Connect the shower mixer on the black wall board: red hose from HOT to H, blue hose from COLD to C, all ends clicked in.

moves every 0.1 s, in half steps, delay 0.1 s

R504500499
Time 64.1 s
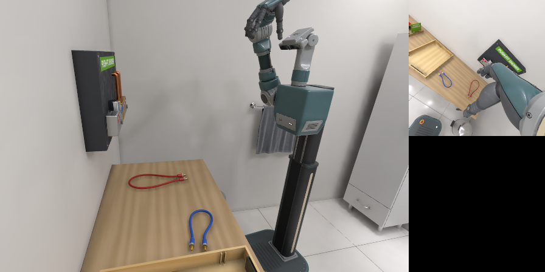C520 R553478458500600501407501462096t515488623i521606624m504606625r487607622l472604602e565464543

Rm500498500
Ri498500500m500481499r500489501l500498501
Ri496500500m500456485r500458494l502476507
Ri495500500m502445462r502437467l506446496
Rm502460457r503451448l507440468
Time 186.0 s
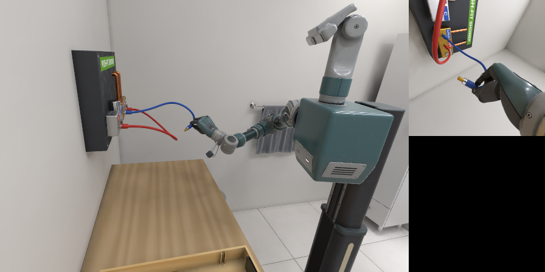C520 R490577514441521578455412489000t515543623i516555625m506545563r490543556l478542551e597578530

R457424454451518518500e397602425
R444438448451516516500e369590406
R434452444451514512500i514446455
R429460443450514510500
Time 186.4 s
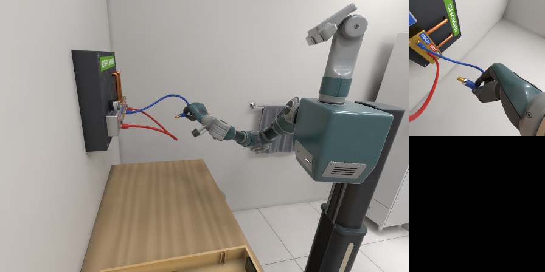C520 R480564505447543573466410528000t515543622i516555625m506545563r490543556l478542551e576598515

R425468443451514506500
R421478444450514504500e372504360
R418486446451514501500i514445455e390492351
R416494448454514498500
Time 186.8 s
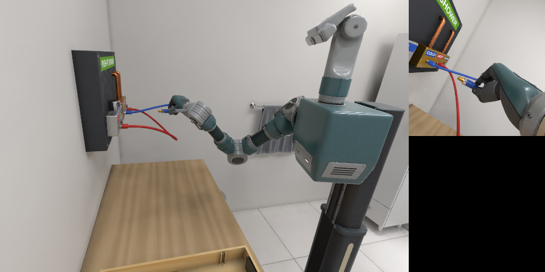C520 R463559493452567557474427563000t515543622i516555625m506545563r490543556l478542551e545603488

R426500457461512498500
R434504467469510497500
R439508474482506498500
R444512476492504501500
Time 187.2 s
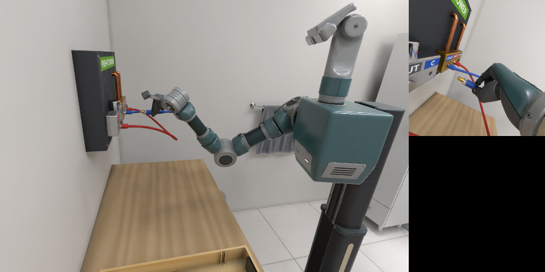C520 R444561482459582539478449583000t515543622i516555625m506545563r490543556l478542551e526592463

R452514482
R463510488
R480506493
hold
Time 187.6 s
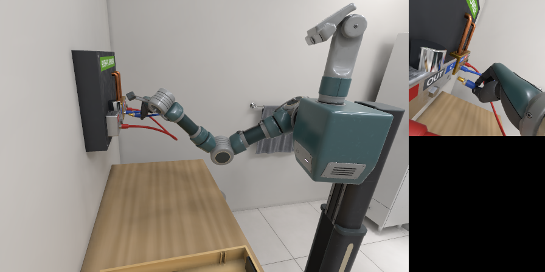C520 R436563479459582539479450584000t515543622i516555625m506545563r490543556l478542551e523588460

hold
hold
hold
Ri514445454
R502500499
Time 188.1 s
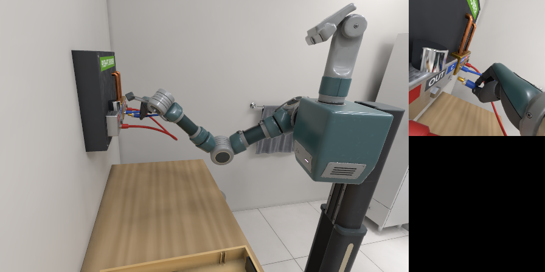C520 R436563480458582539479450584000t515543622i516555625m506545563r490543556l478542551e523589460

hold
hold
Ri514445454
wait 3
Ri514445454
hold
hold
R493506498502504493500
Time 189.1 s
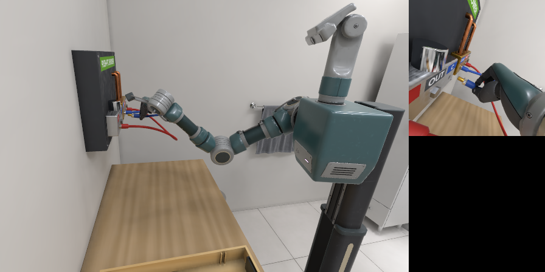C520 R436564480458582539479450584000t515543622i516555625m506545563r490543556l478542551e524589460

R483512500502508489500i514445454
R480510497503508490500
R483504496502506493500
hold
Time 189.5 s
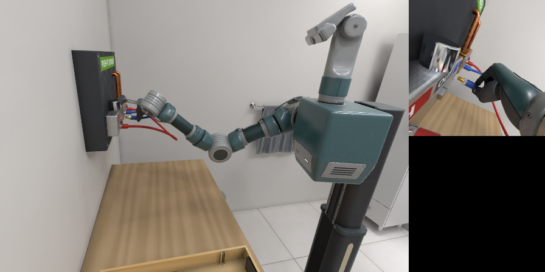C520 R432566480466584542480450584000t515543622i516555625m506545563r490543556l478542551e521585458

R501498497i514445454
hold
hold
R499500498
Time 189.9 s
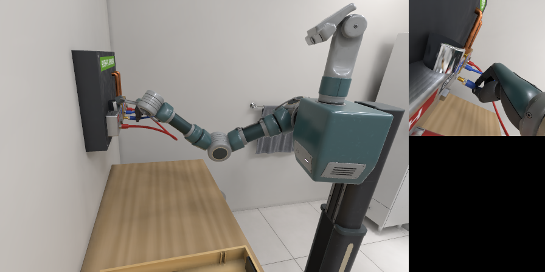C520 R431566480467585542480450584000t515543622i516555625m506545563r490543556l478542551e520583457

R497500499i514445454
R495500498
R494498496
R494498496
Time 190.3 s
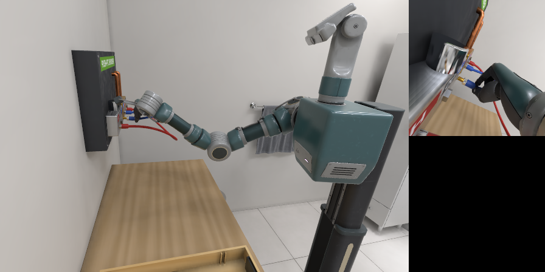C520 R430567480467585542480450584000t515543622i516555625m506545563r490543556l478542551e520583457

R495496493i514445454
R498492490
R501488487
R498490488
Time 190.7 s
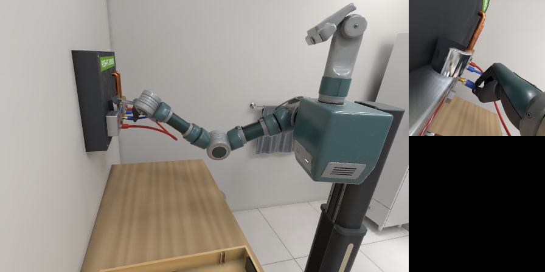C520 R429566479467585542480450584000t515543622i516555625m506545563r490543556l478542551e519581456

R495494491i514445454
R493496492502498499500
R492496490
R492496490
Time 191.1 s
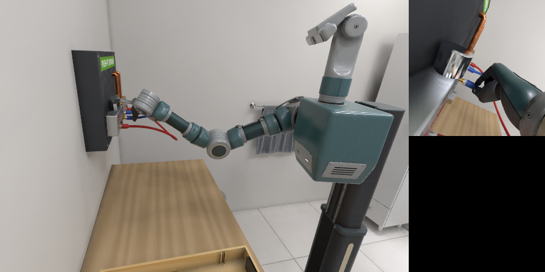C520 R428565479468585543479450584000t515543622i516555625m506545563r490543556l478542551e518580455

hold
Ri514445454
Ri514445455
hold
hold
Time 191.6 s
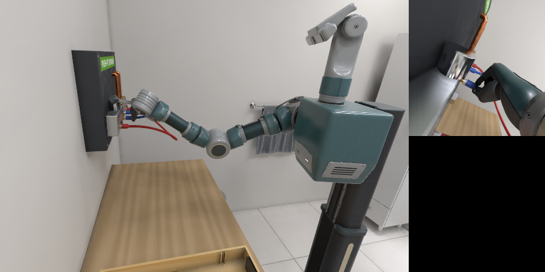C520 R428565478468585543479450584000t515543622i516556625m506545563r490543556l478542551e518579455

hold
R501498497500500500500
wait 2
Ri514445454
R500498496t509545465i513448461l500500501
Rt505529483i508463479m500499503r500499502l500500502
Rt501499499i501493496m500499507r500499505l501497504
Rt501485502i499511500r500498509l501498507
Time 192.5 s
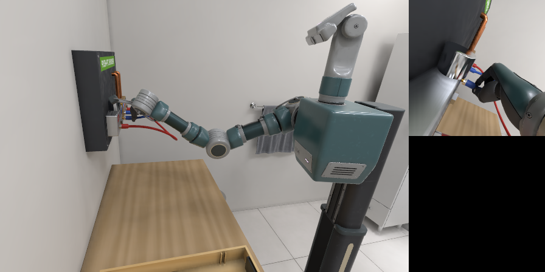C520 R428566478468585543479450584000t515543623i516555625m507544564r490543557l478542551e518579455

Rt500483502i498514500m500500504r500498507
Rt501484501i499514500m500500502l500500503
Rt500494500i500505500m500500502r500500502l500500502
Rt500500501m500500502r500500501
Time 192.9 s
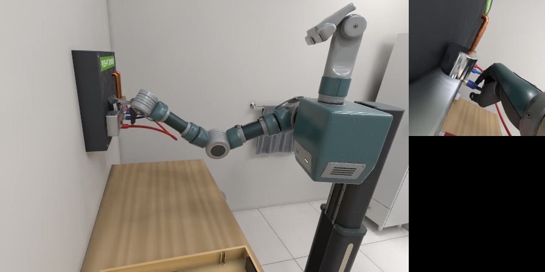C520 R427565478468585542479450584014t515526624i515567625m507544570r490540565l478540558e518579455

Rt500502500i500498500m500500502l501500501
Rt500502500m500500502
R503498497501498502500
R502496495498494507500m500500502
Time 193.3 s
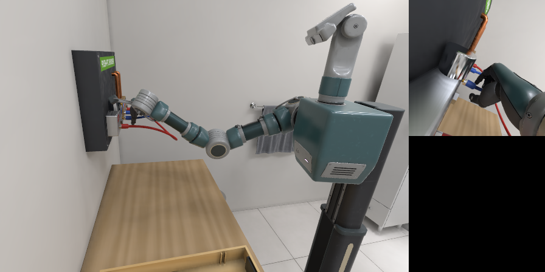C520 R427566478468585542479450584014t515526624i515568625m507544573r490540566l479539559e518580455

R503496497498492511500
R504496499497492514500
R504498499497494510500
R504498499500496504500
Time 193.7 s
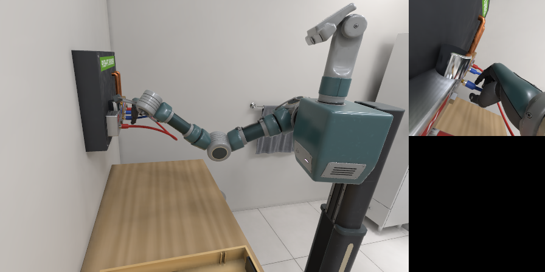C520 R427565478459583539479450584014t515527624i515567625m507543575r490540566l479539559e520584456

hold
R501498497
hold
hold
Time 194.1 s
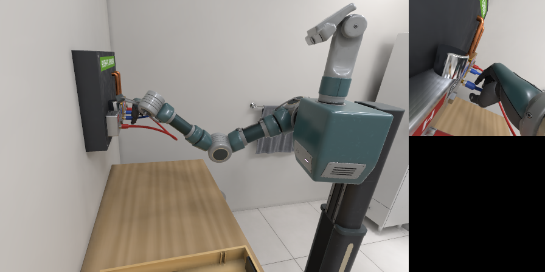C520 R427565478458582538478450584014t515527624i515567625m507543575r490540566l479539559e521584457

hold
R506498498t500504500i500498500
R508498499t500505500i500497500
hold
Rt500504500i500497500
